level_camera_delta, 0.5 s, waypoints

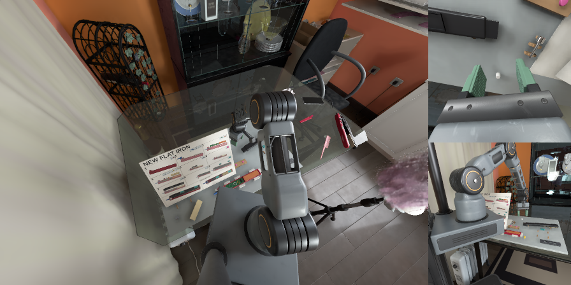R 139 741 481, 7 100 -6, -61 -1 -79, 57. Base. Head 12 58. Camera 828, 0 85 53, 100 0 0

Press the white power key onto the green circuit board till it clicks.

R463521549507489508500 B500500500
